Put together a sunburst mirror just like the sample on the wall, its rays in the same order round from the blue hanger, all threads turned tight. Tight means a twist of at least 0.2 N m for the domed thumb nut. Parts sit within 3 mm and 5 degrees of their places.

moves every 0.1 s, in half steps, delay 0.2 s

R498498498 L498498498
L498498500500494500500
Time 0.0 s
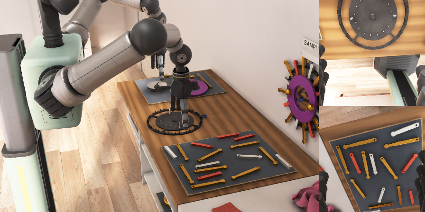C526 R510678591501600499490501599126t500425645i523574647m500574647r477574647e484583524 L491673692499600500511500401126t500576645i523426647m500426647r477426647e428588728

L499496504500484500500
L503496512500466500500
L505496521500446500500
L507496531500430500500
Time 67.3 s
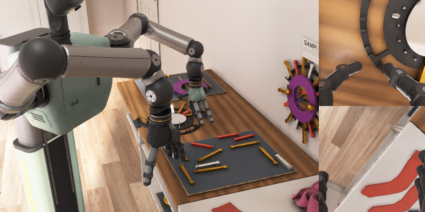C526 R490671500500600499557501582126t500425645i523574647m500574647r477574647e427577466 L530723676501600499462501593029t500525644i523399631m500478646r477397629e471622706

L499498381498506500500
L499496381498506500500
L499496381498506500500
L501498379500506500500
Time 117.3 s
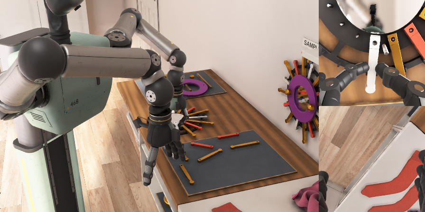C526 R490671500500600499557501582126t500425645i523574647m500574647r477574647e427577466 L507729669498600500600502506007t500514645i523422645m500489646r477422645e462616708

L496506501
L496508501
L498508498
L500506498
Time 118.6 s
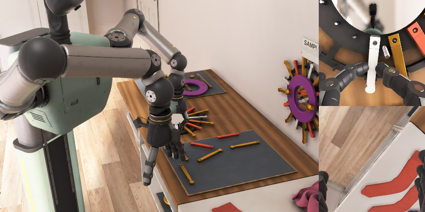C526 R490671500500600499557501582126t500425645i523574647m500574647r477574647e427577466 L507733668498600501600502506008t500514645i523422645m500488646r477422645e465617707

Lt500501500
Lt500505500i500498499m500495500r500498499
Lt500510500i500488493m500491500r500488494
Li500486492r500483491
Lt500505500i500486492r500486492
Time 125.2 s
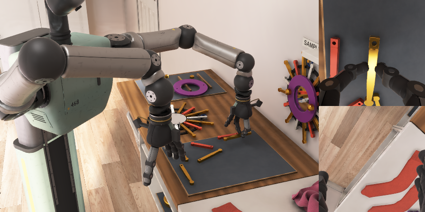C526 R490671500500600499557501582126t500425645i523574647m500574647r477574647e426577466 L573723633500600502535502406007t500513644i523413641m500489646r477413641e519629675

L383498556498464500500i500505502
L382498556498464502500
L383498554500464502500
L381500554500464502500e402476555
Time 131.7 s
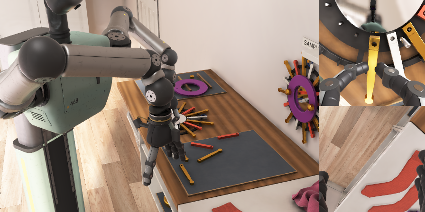C526 R490671500500600499557501582126t500425645i523574647m500574647r477574647e427576466 L497729670497600497594502467007t500513644i523421644m500489646r477413641e452614709

L498504500
L498506500
L498508498
L498508498e504512499
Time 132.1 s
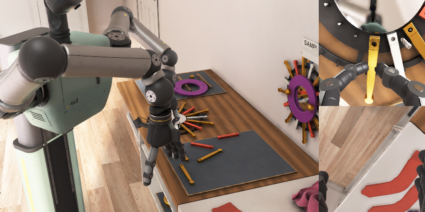C526 R490671500500600499557501582126t500425645i523574647m500574647r477574647e427576466 L497730670497600497594502467007t500513644i523421644m500489646r477413641e453614709

L498506498
L498506500
L498504500
L498504500
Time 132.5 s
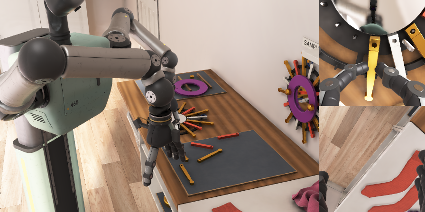C526 R490671500500600499557501582126t500425645i523574647m500574647r477574647e427577466 L497732670497600497594502467007t500513644i523421644m500489646r477413641e453615709

hold
hold
L498498500
L498492500
L498486498
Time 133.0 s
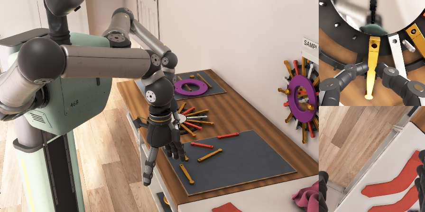C526 R490671500500600499557501582126t500425645i523574647m500574647r477574647e427577466 L497732670497600497594502467007t500513644i523421644m500489646r477413641e453615709

L498484498
L498486498
L496490501
L496494501
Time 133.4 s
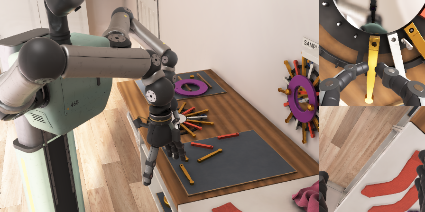C526 R490671500500600499557501582126t500425645i523574647m500574647r477574647e427577466 L497730670497600497594502467007t500513644i523421644m500489646r477413641e452614708

L498496500
hold
hold
L498500498
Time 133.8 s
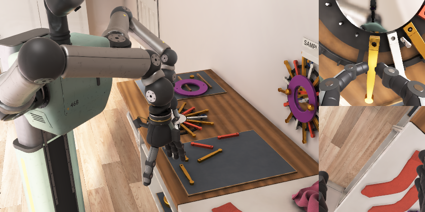C526 R490671500500600499557501582126t500425645i523574647m500574647r477574647e427577466 L497729670497600497594502467007t500513644i523421644m500489646r477413641e452614708

L498502498
L498504498
L498506500
L498508500
L498508500
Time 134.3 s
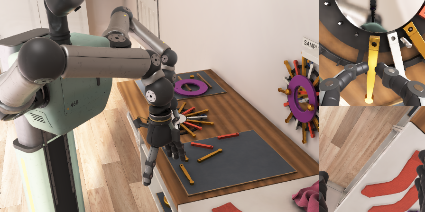C526 R490671500500600499557501582126t500425645i523574647m500574647r477574647e427577466 L497730670497600497594502467007t500513644i523421644m500489646r477413641e452614708

L498508498
L498506498
L498504498
L498502498
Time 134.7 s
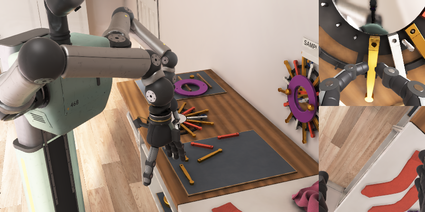C526 R490671500500600499557501582126t500425645i523574647m500574647r477574647e427577466 L497732670497600497594502467007t500513644i523421644m500489646r477413641e453615708

hold
L498502500
hold
hold
L496502499
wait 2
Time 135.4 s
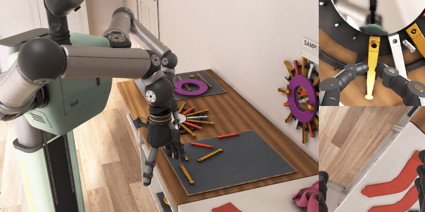C526 R490671500500600499557501582126t500425645i523574647m500574647r477574647e427577466 L497732670497600497594502467007t500513644i523421644m500489646r477413641e454615708

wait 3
L495502497
hold
hold
L498498500
hold
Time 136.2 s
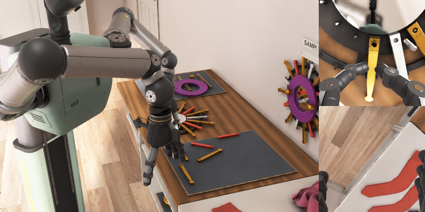C526 R490671500500600499557501582126t500425645i523574647m500574647r477574647e427577466 L497732670497600497594502467007t500513644i523421644m500489646r477413641e454615708

hold
hold
Lt500488495m500518492r500499499
L498500498t500496499m500506498
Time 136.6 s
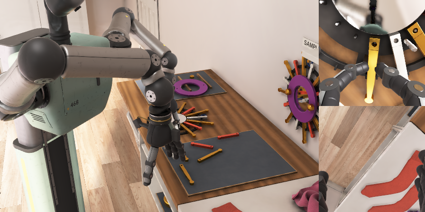C526 R490671500500600499557501582126t500425645i523574647m500574647r477574647e427577466 L497732670497600497594502467007t500513644i523421644m500489646r477413641e454615708

Lt500501500m500499500r500499500
L498498500r500498499
L498496500t500501500
L496494501m500500499
L496486499502500500500t500503499m500498499e490500502
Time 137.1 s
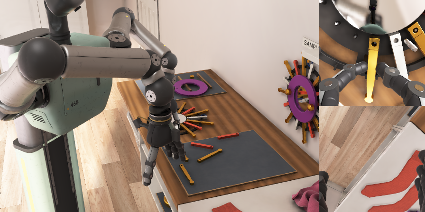C526 R490671500500600499557501582126t500425645i523574647m500574647r477574647e427577466 L497733670497600497594502467011t500515645i523421644m500487647r477414642e454615708

L498476498504500499500t500508500i500492496m500492500r500495497
L507460496506504499500t500510500i500487493m500491500r500493495
L517450494506510499500t500507501i500486492r500489491
L536460486503520497500i500487492r500491493
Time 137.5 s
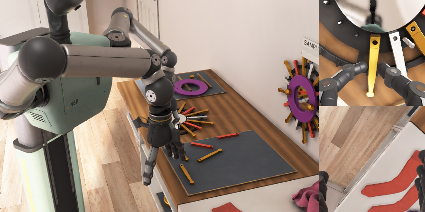C526 R490671500500600499557501582126t500425645i523574647m500574647r477574647e427576466 L497730670497600499594502467015t500517644i523420644m500485646r477412641e452614709

L555478481502530500500t500501500i500489493e557510497
L581490475500538500500i500491493e583520493
L598496469500542500500e601526485
L603498466500544500500i500497497r500496497e604526478
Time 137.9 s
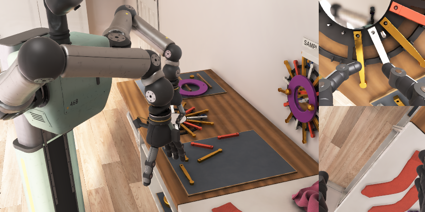C526 R490671500500600499557501582126t500425645i523574647m500574647r477574647e427577466 L505722667498600502589502454029t500524645i523403634m500477646r477405636e459613708

L605496464500544500500i500497498e600524473
L607496465502544498500r500496497e595524468
L607496465502544498500i500496496r500496496
L603500466500544500500i500498498r500496496
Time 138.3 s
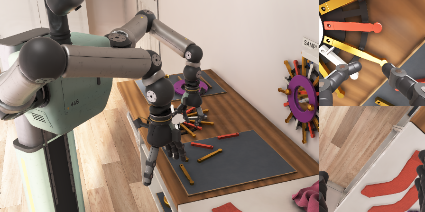C526 R491671500500600499557501582126t500425645i523574647m500574647r477574647e427577466 L527722660498600502569503428029t500524645i523401632m500477646r477403634e480619704

L598504469500542500500
L584514472502538498500
L567522478502534498500
L544522486502524498500
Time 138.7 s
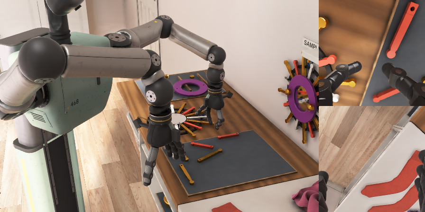C526 R490671500500600499557501582126t500425645i523574647m500574647r477574647e427576466 L550722653498600502542502409029t500524645i523398629m500477646r477399630e499623694

L525516492500514498500
L511508495
L502502500500502498500
hold
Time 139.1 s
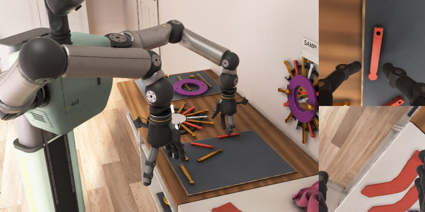C526 R490671500500600499557501582126t500425645i523574647m500574647r477574647e427576466 L561727650499600503525503403029t500524645i523398629m500477646r477398629e508627687

hold
L502504498t500499500m500501500
L505512497m500500501
L503516497t500495499i500501501m500507499r500501502
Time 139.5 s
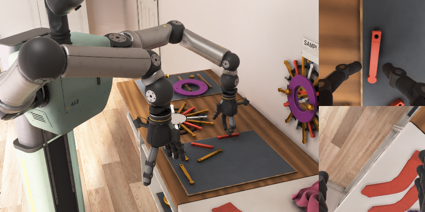C526 R490671500500600499557501582126t500425645i523574647m500574647r477574647e427576466 L562728650499600502523502403029t500524645i523398629m500477646r477398629e508627687

L498516500t500499500i500499500m500501500r500499500
L496514501t500499500m500502500
L498510500t500493498i500503502m500510497r500502501
L498506498t500499500i500501500m500500501r500500499
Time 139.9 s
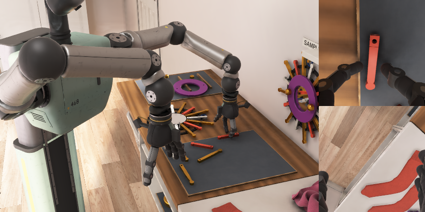C526 R490671500500600499557501582126t500425645i523574647m500574647r477574647e427576466 L563731649499600502523502403023t500522644i523398629m500481646r477397629e509628686

Lt500496499i500500499m500506498r500501501
L496500501t500502501i500496496m500495501r500498499
Lt500503502i500494494m500497501
Lt500502501i500495496m500499501
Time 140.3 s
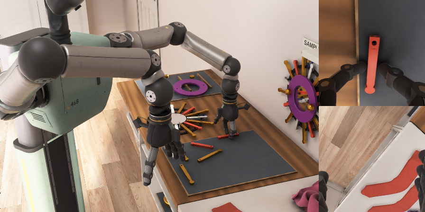C526 R490671500500600499557501582126t500425645i523574647m500574647r477574647e427576466 L563733649500600502523502403017t500519644i523402633m500484646r477399630e510628686

Lt500497501m500503501
L496500499
L496500501502502500500m500504500
Lt500496500m500505500
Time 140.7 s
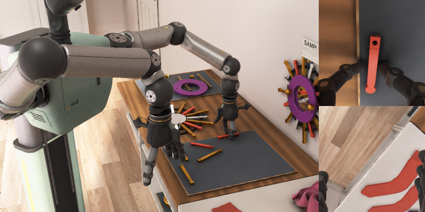C526 R490671500500600499557501582126t500425645i523574647m500574647r477574647e427576466 L563733649500600502523502403019t500519644i523399631m500483646r477397629e510628686

Lt500495500m500505500
Lt500495500m500505500
Lt500499499m500502499
Lt500495498i500501501m500509496r500501501
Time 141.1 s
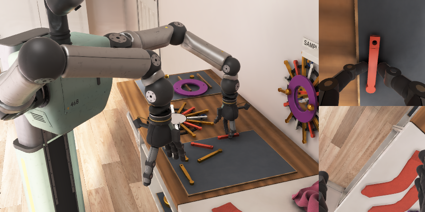C526 R490671500500600499557501582126t500425645i523574647m500574647r477574647e427576466 L563733649500600502522502403012t500517645i523398629m500487647r477398629e510628686

Lt500490496i500504504m500515493r500504504
Lt500487495i500507506m500518491r500508506
Li500507506r500508506
L496500501t500487495i500507505m500518492r500506505
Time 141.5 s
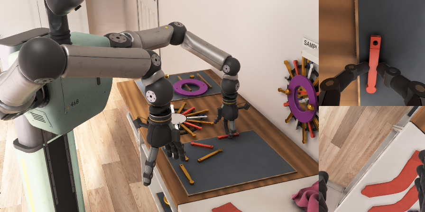C526 R490671500500600499557501582126t500425645i523574647m500574647r477574647e427576466 L563733649500600502522502403008t500516645i523399631m500490646r477400631e509628686

L496490501i500507505m500517492r500507504
L490476502500498500500i500506504r500507504
L477458507500494500500i500507504m500518492r500507504
L458446514500490500500i500506504r500507504
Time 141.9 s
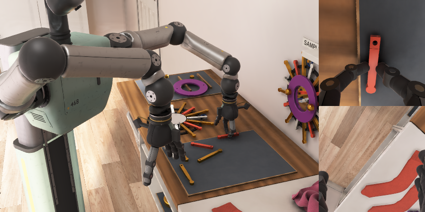C526 R490671500500600499557501582126t500425645i523574647m500574647r477574647e427576466 L563732649500600502522502403007t500515645i523407637m500490646r477407637e509628686

L435454521500484500500i500506504r500507504
L415474530500478502500i500505503r500507504
L395490536500476502500i500502501r500506503e425480550
L382496540500474500500e410480547
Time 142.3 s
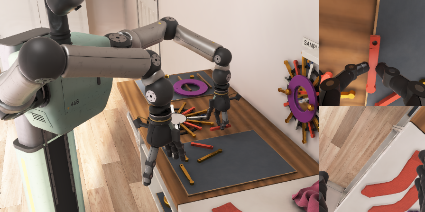C526 R490671500500600499557501582126t500425645i523574647m500574647r477574647e427576466 L552723653500600503532502405007t500515644i523415642m500489646r477417643e502624692

L378498540498474500500i500501500e400474546
L376500543498474500500e397472536
L376500543500474500500e388472532
L378498542500474502500i500503501e390472521
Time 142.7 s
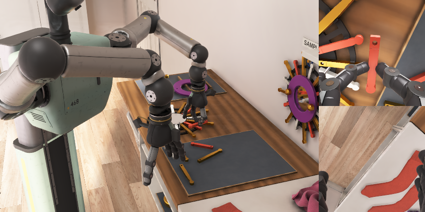C526 R490671500500600499557501582126t500425645i523574647m500574647r477574647e427577466 L528722662500600502550502413007t500514644i523417643m500489646r477422645e482619703

L384498539498474502500e390472511
L390500538498474500500i500503501e384472504
L409500531500478500500e403476498
L429506522500484500500e429484494
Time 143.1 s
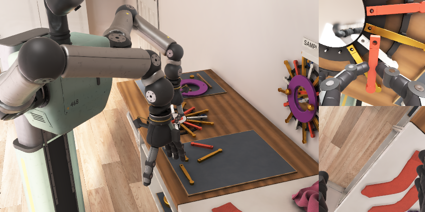C526 R490671500500600499557501582126t500425645i523574647m500574647r477574647e427577466 L502722671499600502566502425007t500514644i523421644m500489646r477422645e457612708

L454520515500488502500e463498498
L476528510e488508503
L491530504500498500500
L496522501
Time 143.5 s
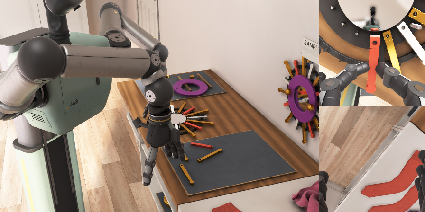C526 R490671500500600499557501582126t500425645i523574647m500574647r477574647e427577466 L489725675498600502574503433007t500514644i523422645m500489646r477422645e441609707

L498510498
hold
hold
hold
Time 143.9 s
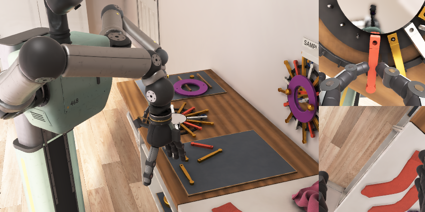C526 R490671500500600499557501582126t500425645i523574647m500574647r477574647e427576466 L488729675498600502574502433007t500514644i523422645m500489646r477422645e442611708

L498500498
L497502497
L497504497
L498506498
L498508500
